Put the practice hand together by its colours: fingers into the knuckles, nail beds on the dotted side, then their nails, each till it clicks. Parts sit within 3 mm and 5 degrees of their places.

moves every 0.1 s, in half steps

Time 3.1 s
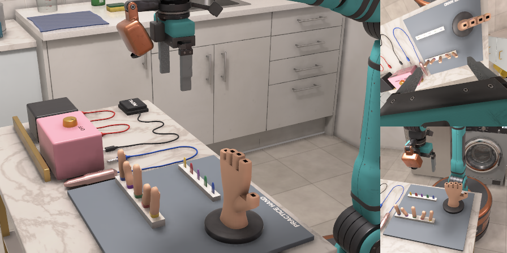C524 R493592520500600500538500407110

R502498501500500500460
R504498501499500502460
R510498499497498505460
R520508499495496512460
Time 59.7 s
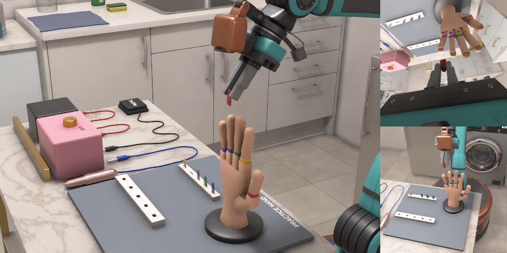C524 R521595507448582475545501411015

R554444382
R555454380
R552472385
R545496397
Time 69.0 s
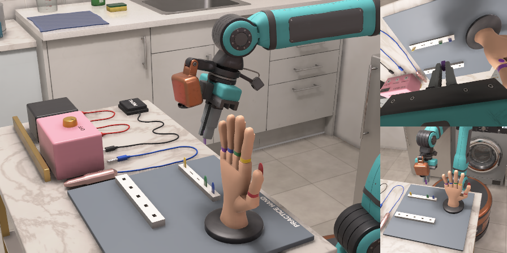C524 R509630534473595486545500411010

R531376428
R532380423
R533380421
R532386423
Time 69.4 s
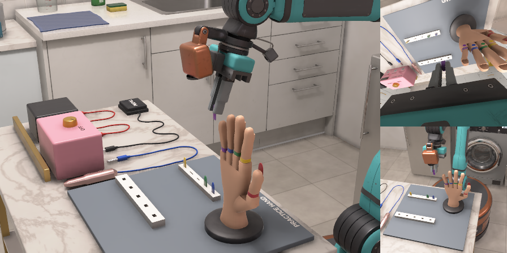C524 R514607520473595487545500411010

R531396428
R525418440
R521444453
R513468472
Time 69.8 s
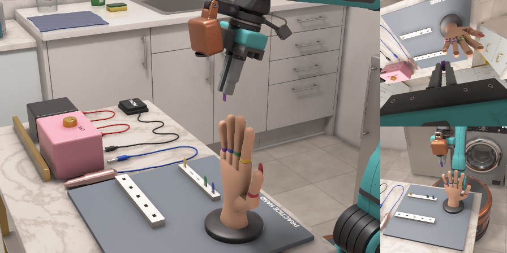C524 R518595510473595486545500411010

R509486485
hold
hold
hold
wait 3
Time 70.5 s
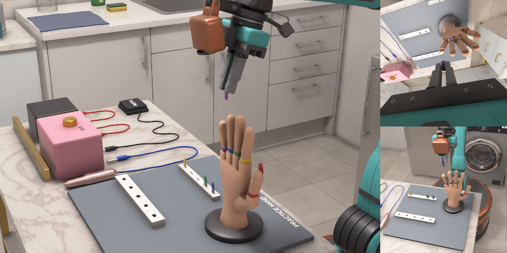C524 R519594509473595486546500411010

R502508501
R503526503
R503544503
R503556503
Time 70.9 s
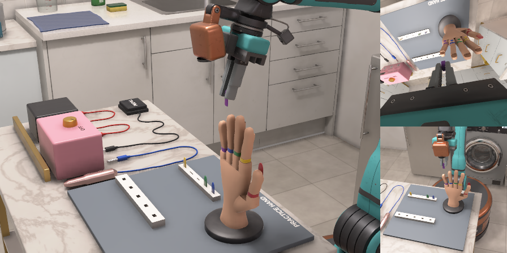C524 R519597509473595486545500411010

R503556503
R503548503
R501534502
R498522499
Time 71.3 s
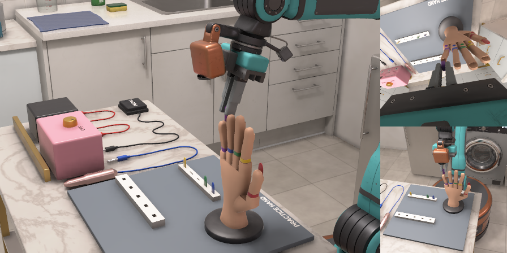C524 R519606509473595486545500411010

R495516497
R498514499
R500516500
R500520500
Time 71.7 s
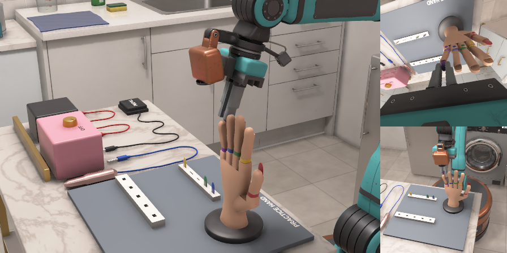C524 R518609509473595486546500411010

R500518500
R500514500
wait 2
R500504500500500500500
R501498502
R501496502
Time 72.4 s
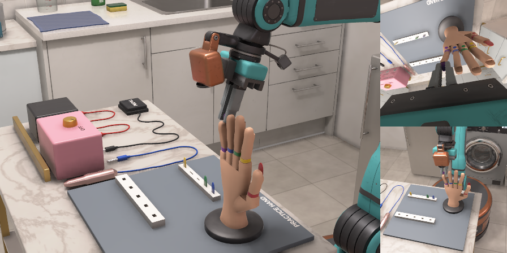C524 R518610509473595486546500411010

hold
hold
R501496502501500502510
R501496502501500502507
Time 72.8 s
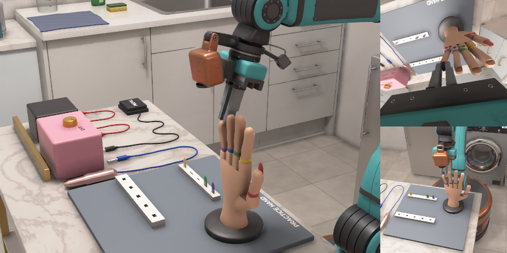C524 R518610509473595486546500411010

hold
hold
hold
hold
R502486499
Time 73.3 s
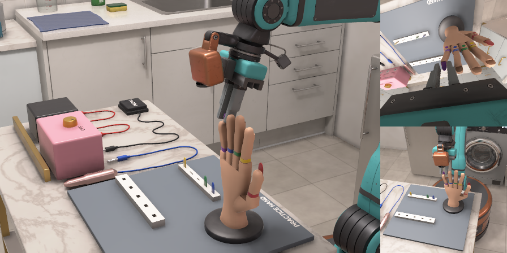C524 R518610509473595486546500411017

R502466501
R498450509
R492448525
R482470548
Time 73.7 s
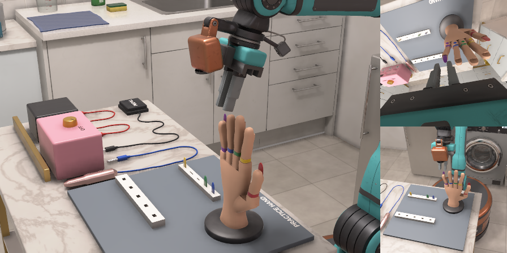C524 R517603511472595486546500411017

R470508576
R463546595500500500506
R459574602
R459590602
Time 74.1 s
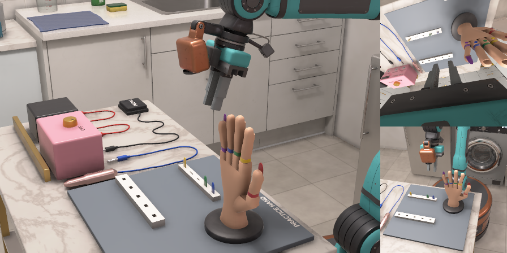C524 R511610526473595485546499411023

R460600599
R462604599
R463606597
R463606595502500499500
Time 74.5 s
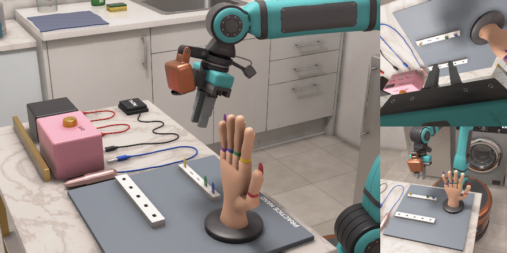C524 R505625540473595485546499411023

R464610592
R467610585
R470606576
R478592559
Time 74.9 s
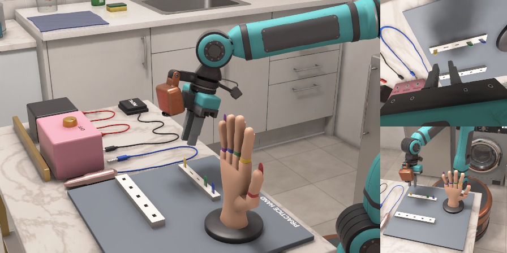C524 R498645556473595486546499411023

R485572539
R493548520
hold
hold
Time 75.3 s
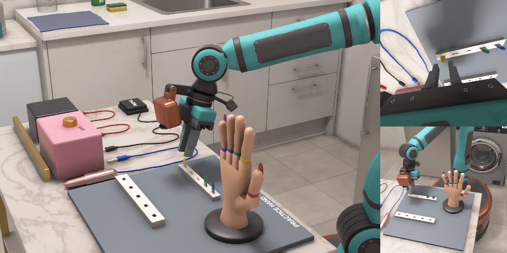C524 R497653559473595486546500411023

hold
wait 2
R502506499
R504518499
R504530499
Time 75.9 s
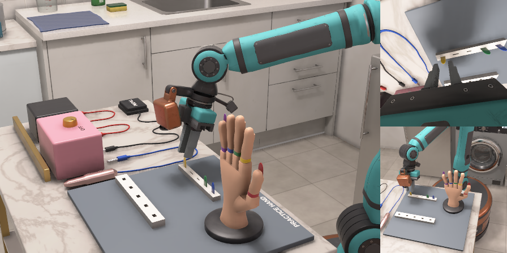C524 R497654559473595486546500411023

R504532499
R502524501
R502514501
R502506501502500499477
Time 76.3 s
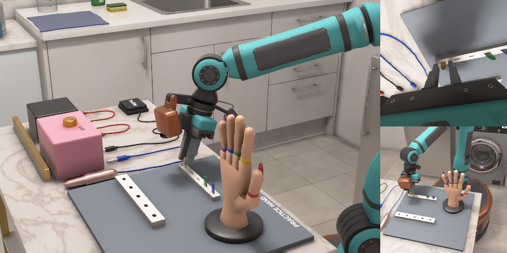C524 R497659559473595486546500411023

hold
R502500499
hold
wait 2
R502488499
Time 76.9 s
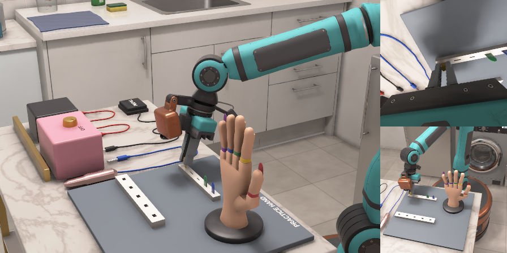C524 R497660559473596487546501411012

R502470499
R505440495
R509410485
R513388472
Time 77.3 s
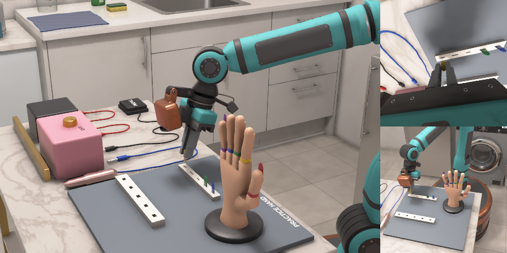C524 R497654559474596487546501411012

R522378457
R527380445
R534384433
R536390424
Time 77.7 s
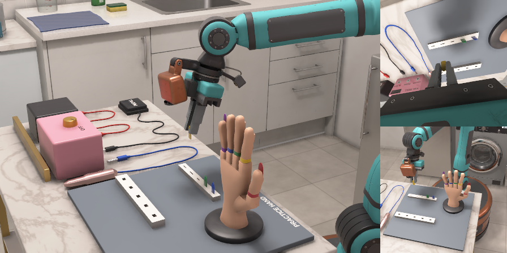C524 R500635552473596487546501411012

R540396417
R543402410
R545408405
R547412403
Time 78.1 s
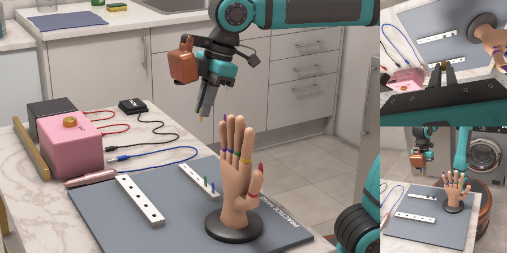C524 R507618538473596488546501411012

R548416400
R548420398
R549424396
R549426394
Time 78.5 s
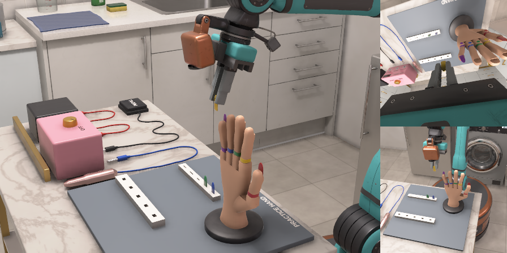C524 R515603519473596488546501411012

R550428392
R551434389
R553444387
R551462394
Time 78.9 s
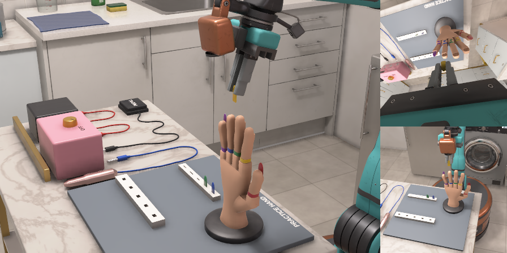C524 R523593503473596488546501411012

R546488407
R534510431
R520528458
R509528479
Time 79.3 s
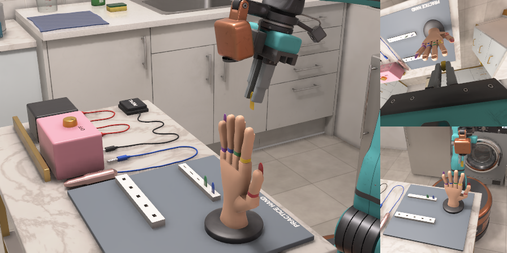C524 R530591488473596487546501411012

hold
R504506499
hold
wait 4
R502506501
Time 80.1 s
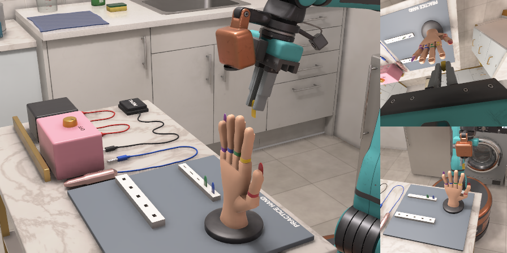C524 R530594487474596487546501411012

R503522505
R503534505
R502536506
R501530502
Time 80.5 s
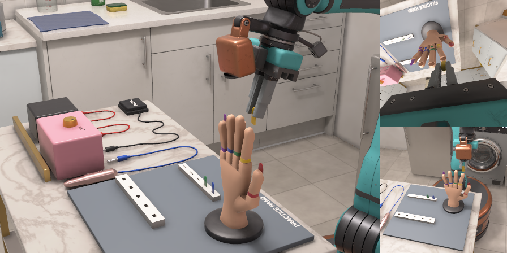C524 R530599488474596487546501411012

R498522501
R498518499
R498516501
R500516500
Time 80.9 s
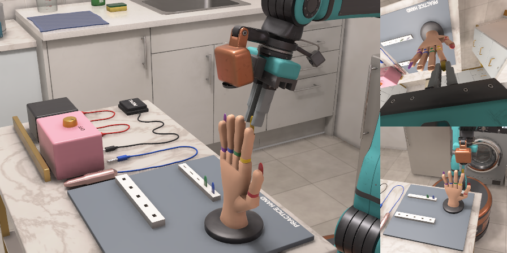C524 R530602487474596487546501411012

R501518502
R500516500
hold
hold
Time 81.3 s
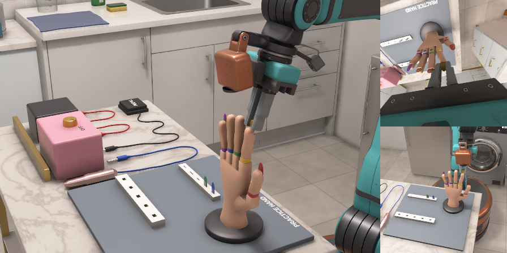C524 R530604487473595487546501411012

hold
R501502502
R501496502
hold
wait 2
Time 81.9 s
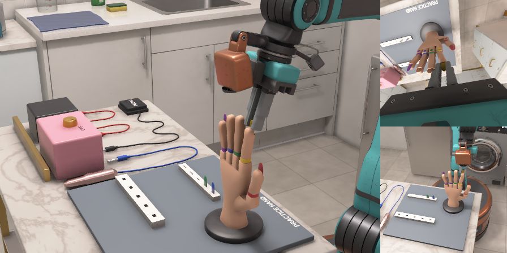C524 R530604487474596487546501411012

R502496501501500502510
R502496501501500502507
hold
hold
hold
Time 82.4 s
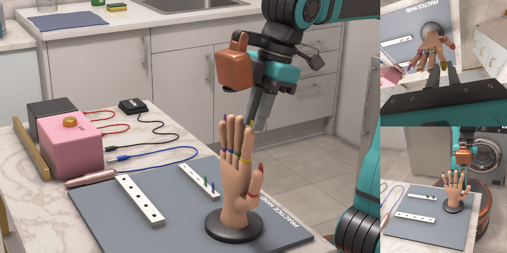C524 R530604487473596487546501411019

hold
R502488501
R502470501
R501456512
R499452529
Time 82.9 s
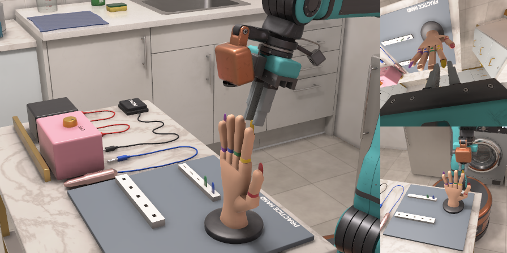C524 R530600488473596487546501411019

R498468556
R496494586
R493524607
R486544620
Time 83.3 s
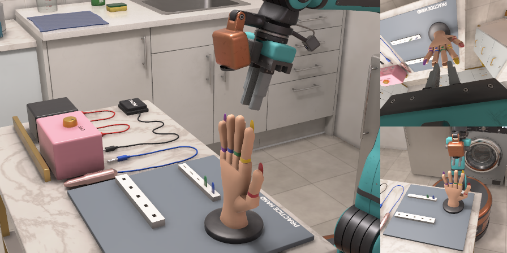C524 R529597497473596487546501411019

R477558616
R461566610
R450578594
R442588577
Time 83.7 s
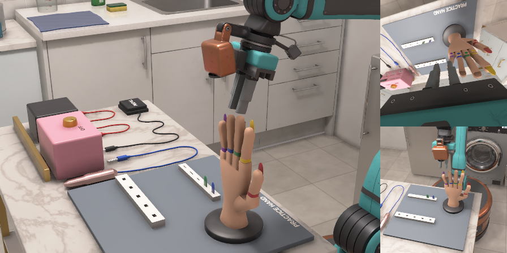C524 R523609518473595487546500411019

R447604557
R457616542501500502500
R470626529
R480630520
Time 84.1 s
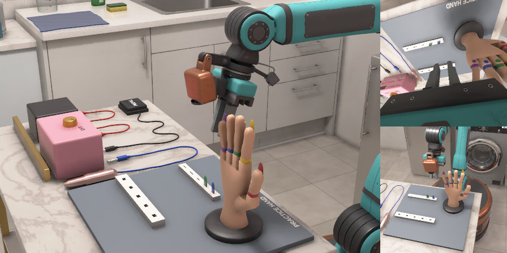C524 R516624525473595487546500411019

R489626513
R494618510
R497598505
R499572502
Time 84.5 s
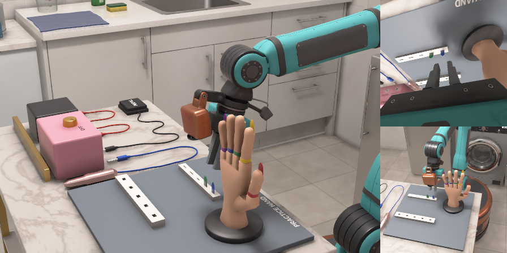C524 R513647527473595487546501411019

R501544502
R502522501
hold
hold
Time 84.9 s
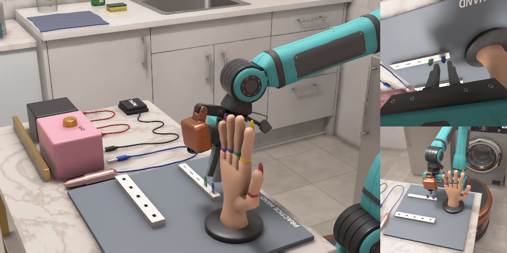C524 R513653528473595487546501411019

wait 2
R502504499
R502518499499500498500
R502528499
R502532499
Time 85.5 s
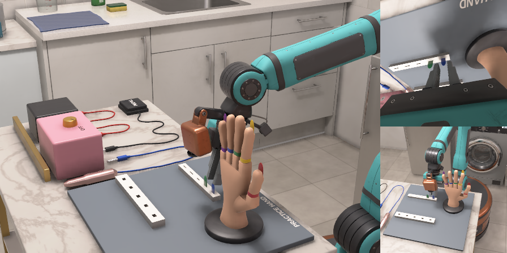C524 R513655527473595487546501411019

R502524499
R502514499
R502506499498502501481
hold
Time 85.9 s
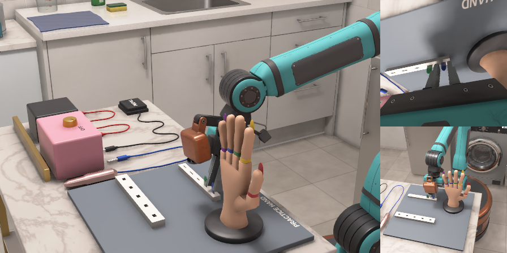C524 R513659527474596487546500411019

hold
R502498501500500500500
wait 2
R500490500
R500472500
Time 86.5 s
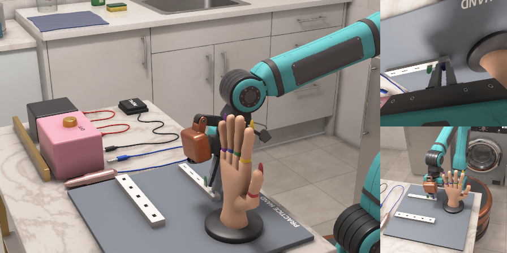C524 R513659527474595486545500411011

R502442499
R502410499
R504386499
R503372497
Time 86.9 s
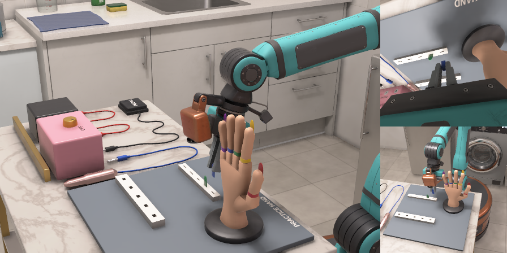C524 R513645527474595486545500411011

R502366493
R504364491
R505364486
R508366483
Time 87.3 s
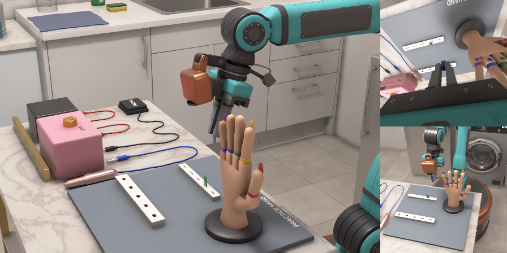C524 R514622525473595486545500411011

R510368475
R514370465
R518380450
R526398433
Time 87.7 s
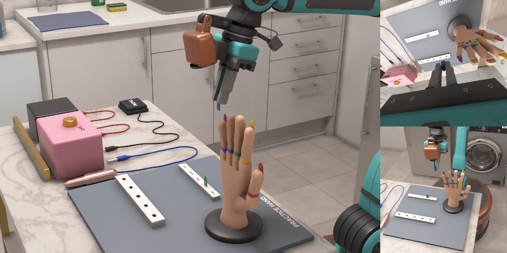C524 R516601519473595487545500411011

R531420420
R533440413
R529462422498500499500
R522484441
